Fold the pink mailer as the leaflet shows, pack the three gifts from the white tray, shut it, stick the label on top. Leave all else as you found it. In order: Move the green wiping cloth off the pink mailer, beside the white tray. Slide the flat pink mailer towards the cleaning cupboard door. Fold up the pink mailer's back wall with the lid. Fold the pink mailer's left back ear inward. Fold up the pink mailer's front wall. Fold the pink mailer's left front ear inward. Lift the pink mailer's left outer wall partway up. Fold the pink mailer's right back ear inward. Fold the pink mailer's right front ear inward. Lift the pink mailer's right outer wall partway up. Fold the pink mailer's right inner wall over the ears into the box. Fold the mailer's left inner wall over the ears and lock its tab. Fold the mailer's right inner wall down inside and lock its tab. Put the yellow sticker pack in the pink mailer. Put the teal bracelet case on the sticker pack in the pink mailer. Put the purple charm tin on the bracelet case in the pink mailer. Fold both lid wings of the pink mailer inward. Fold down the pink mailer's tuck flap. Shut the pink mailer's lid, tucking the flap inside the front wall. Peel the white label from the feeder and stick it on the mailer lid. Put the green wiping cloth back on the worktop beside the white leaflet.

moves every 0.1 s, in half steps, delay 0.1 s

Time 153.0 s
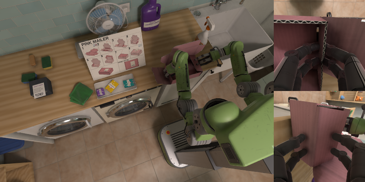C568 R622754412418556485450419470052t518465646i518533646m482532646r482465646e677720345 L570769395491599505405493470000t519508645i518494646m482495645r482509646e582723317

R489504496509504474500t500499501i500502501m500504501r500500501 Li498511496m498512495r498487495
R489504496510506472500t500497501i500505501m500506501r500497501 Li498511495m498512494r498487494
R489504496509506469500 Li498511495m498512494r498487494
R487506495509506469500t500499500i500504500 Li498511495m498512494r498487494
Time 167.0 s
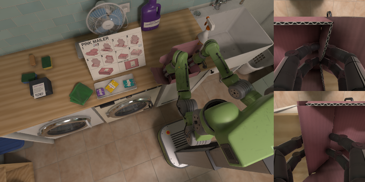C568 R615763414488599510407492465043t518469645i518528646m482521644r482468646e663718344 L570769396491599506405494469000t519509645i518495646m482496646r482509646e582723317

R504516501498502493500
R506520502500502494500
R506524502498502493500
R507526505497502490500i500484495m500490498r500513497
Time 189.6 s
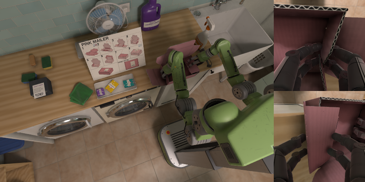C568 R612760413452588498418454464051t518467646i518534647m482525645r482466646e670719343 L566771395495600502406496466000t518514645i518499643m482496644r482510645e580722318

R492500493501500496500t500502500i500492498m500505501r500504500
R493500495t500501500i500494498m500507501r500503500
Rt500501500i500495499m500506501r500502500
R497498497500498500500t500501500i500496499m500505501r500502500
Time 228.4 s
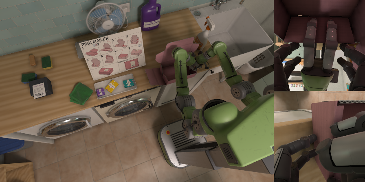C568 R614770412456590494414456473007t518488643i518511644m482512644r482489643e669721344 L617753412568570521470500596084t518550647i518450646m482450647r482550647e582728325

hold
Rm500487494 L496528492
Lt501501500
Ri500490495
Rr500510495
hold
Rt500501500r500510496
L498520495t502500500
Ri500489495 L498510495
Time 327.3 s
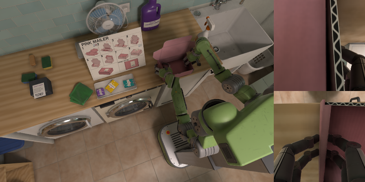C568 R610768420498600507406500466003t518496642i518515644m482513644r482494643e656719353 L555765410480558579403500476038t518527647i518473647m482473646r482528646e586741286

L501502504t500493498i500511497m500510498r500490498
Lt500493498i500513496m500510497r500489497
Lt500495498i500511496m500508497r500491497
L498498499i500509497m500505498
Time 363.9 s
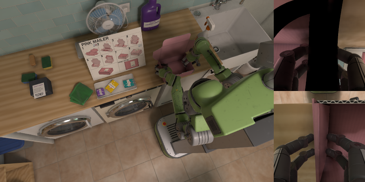C568 R609767419497600507406500466031t519479645i518526645m482525645r482480645e659722357 L554767410477562575405501470005t518512643i518491643m482491642r482512643e581737287

R497498501t500481501i500532498m500520501r500479501
Rt500484501i500532496m500517501r500483501
R497498501i500511500m500513501
R497496501i500495502m500510500
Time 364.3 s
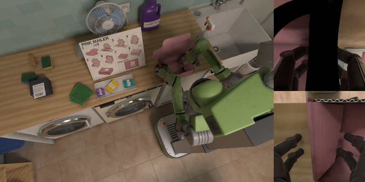C568 R608767419497600507406500466094t519453646i518563644m482550647r482454646e658722358 L554767410477562575405501470005t518512643i518491643m482491642r482512643e581737287

R497496501i500487503
R497496501i500489501m500499499
R497496501i500494501m500495500
R497496501i500497500m500494500
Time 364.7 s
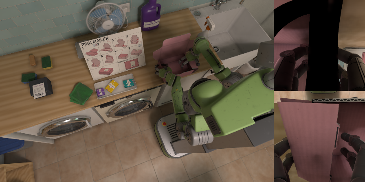C568 R608766419498600507406500466086t519450647i518552646m482555646r482451646e658721358 L554767410477562575405501470005t518512643i518491643m482491642r482512643e581737287

R497496501
R497494501
R497494501
R496490501t500501500m500499500
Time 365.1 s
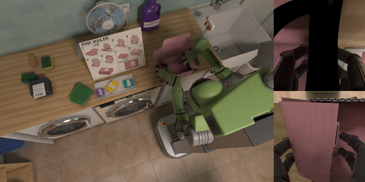C568 R607765419497600507406500466084t519450647i518550646m482551647r482451646e657721358 L554767410477562575405501470005t518512643i518491643m482491642r482512643e581737287

R495474502
R494456504
R494444506
R492440506
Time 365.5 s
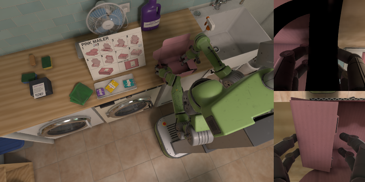C568 R606758419497600507406500466084t519450647i518550646m482550647r482450646e656718359 L554767410477562575405501470005t518512643i518491643m482491642r482512643e581737287

R484442503
R472448501501500496500
R443464493503502491500
R414480485507502487500
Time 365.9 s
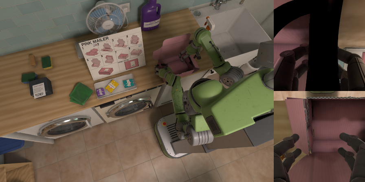C568 R601746420499600508406502466084t519450647i518550646m482550647r482450646e652712363 L554767410477562575405500470005t518512643i518491643m482491642r482512643e581737287

R399488479507502486500
R395492478507502487500
R404496479508502488500
R417502483508502490500
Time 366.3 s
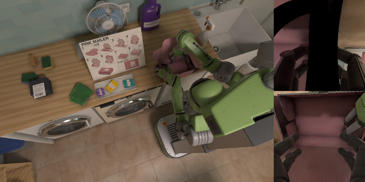C568 R579743415511599513406514468084t519450647i518550646m482550647r482450646e637705367 L554767410477562575405501470005t518512643i518491643m482491642r482512643e581737287

R441512488504502495500
R465522492
R480528495502500501500
R488528498
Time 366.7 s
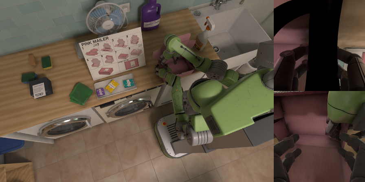C568 R568746412515598515407519470084t519450647i518550646m482550647r482450646e625702368 L554767410477562575405501470005t518512643i518491643m482491642r482512643e581737287

R494518500
hold
hold
R502500501
hold
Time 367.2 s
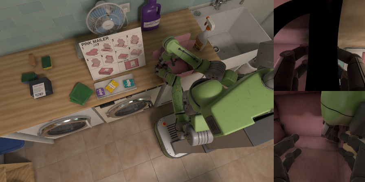C568 R566749412515598516407519470084t519450647i518550646m482550647r482450646e624704368 L554767410477562575405501470005t518512643i518491643m482491642r482512643e581737287

hold
R501502503
hold
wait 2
R499506502494500498500 Lt500498500i500503499m500504499r500493498
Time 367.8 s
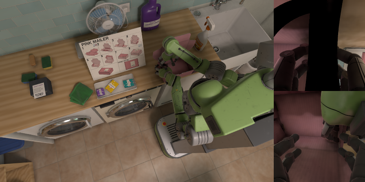C568 R566750412515598516407519470084t519450647i518550646m482550647r482450646e624704368 L554767410477562575405501470005t518512643i518491643m482491642r482512643e581737287

R499510504491502497500 Lt500499500i500501499m500502499r500495498
R500512506490502499500 Lt500500501i500499500m500501500r500496499
R501512504492502499500 Lr500497499
Lt500501500i500499500m500500501
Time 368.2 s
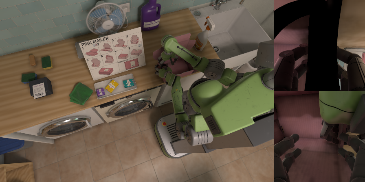C568 R566752413517598510407519470084t519450647i518550646m482550647r482450646e622703370 L554768410477562575405501470007t518513644i518490643m482491643r482513643e581737287

R502504501498500499500 Li500499501r500498500
L501522498t500497499i500503500m500504499r500494499
Lt500496500i500503500m500504499
Ri500500501 Lt500497500
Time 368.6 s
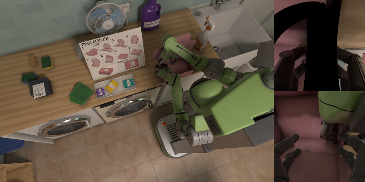C568 R566752413517598508407518470083t519450647i518550646m482550647r482450646e622702371 L554768410477563574404501470008t518513644i518489643m482490644r482513644e581736288

Lr500495499
R504504499
R504510499
R507516498501500498500
R509520499
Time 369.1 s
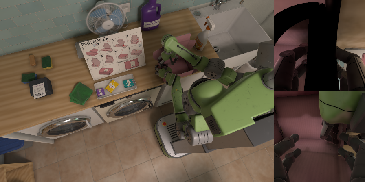C568 R566752413516598508406518470083t519450647i518550647m482550647r482450646e622702371 L554768410477563574405501470007t518512645i518490644m482490644r482512644e581736288

R508520496
Ri500500501
Lm500503499
hold
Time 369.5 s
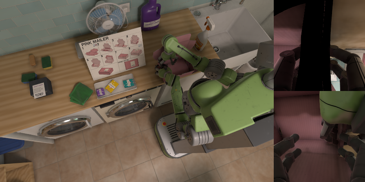C568 R566753412515599508406516470083t519450647i518550646m482550647r482450646e623703370 L554768410479563575404501472007t518512645i518489644m482490644r482512645e581736288

Ri500500502
R508520501
R511524500
R513528500i500499502
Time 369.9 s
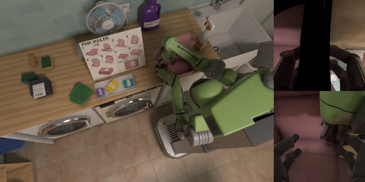C568 R566753412514599507406516470084t519450647i518551646m482550646r482450646e623703370 L554768410479563575404501472007t518512645i518489644m482490644r482513645e581736288

R513532500
R513534500
Ri500499503
hold
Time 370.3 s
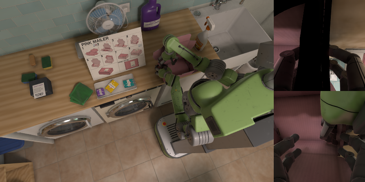C568 R566753412512599507406514470084t519450647i518551645m482550646r482450646e624704370 L554768410479563575404501472007t518512645i518490644m482490644r482513645e581736288

hold
R509522499i500498503
R506510500
R502500501i500498503
R502494501
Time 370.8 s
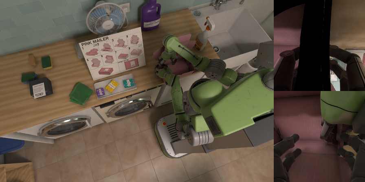C568 R566753412513599506406515470084t519450647i518551647m482550646r482450646e624703371 L554768410479563575404501472007t518512645i518490644m482490644r482513645e581737288

R504494501i500498501
R506496502
R506500502
R504504501i500500498
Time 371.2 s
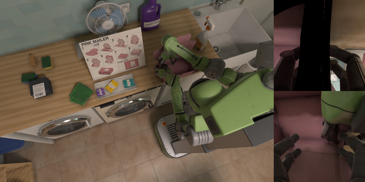C568 R566752412517598508406519470083t519450647i518549649m482550646r482450646e622702370 L554768410479563575404501472007t518512645i518490644m482490644r482513645e581737287

R504510501
R506516500
R508520501
R508522501i500503500
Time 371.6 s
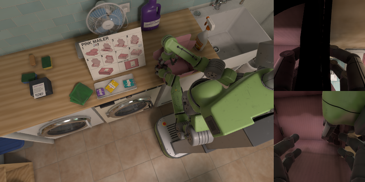C568 R567753412517598508407519470081t519450647i518548647m482549646r482450646e623703370 L554768410479563575404501472007t518512645i518490644m482490644r482513645e581736287

R506520500i500504500
R504518499i500506500m500504500
Ri500507499m500505500
R503514499i500508499m500506500
